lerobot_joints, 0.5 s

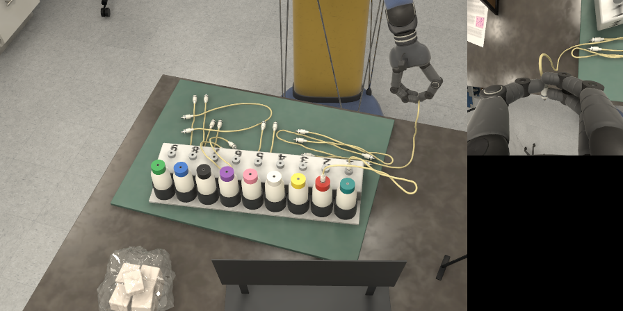R joints 106 6 -107 98 -58 -8 -68, 788 240 202, 35 27 -90, -28 -88 -37, 0, tips 0 -13 161, 15 3 160, -15 14 161. Torso joints 785. Base. Camera 2120 -38 1548, -63 -13 -77, -10 99 -8
{"j1.pos": 105.9, "j2.pos": 6.5, "j3.pos": -106.9, "j4.pos": 98.2, "j5.pos": -57.7, "j6.pos": -7.9, "j7.pos": -67.6, "grip.pos": 0, "thumb_x.pos": 0.0, "thumb_y.pos": -12.6, "thumb_z.pos": 160.6, "index_x.pos": 15.2, "index_y.pos": 2.8, "index_z.pos": 160.1, "middle_x.pos": -15.2, "middle_y.pos": 13.7, "middle_z.pos": 160.7, "t1.pos": 785.2, "forward.pos": 0.0, "left.pos": 0.0, "turn_left.pos": 0.0}

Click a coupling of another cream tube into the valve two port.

{"j1.pos": 108.6, "j2.pos": 12.7, "j3.pos": -116.0, "j4.pos": 109.9, "j5.pos": -51.4, "j6.pos": -31.5, "j7.pos": -84.3, "grip.pos": 0, "thumb_x.pos": 0.0, "thumb_y.pos": 3.0, "thumb_z.pos": 149.7, "index_x.pos": 15.2, "index_y.pos": -7.2, "index_z.pos": 154.0, "middle_x.pos": -15.2, "middle_y.pos": 0.7, "middle_z.pos": 153.7, "t1.pos": 785.2, "forward.pos": 0.0, "left.pos": -0.1, "turn_left.pos": 0.0}
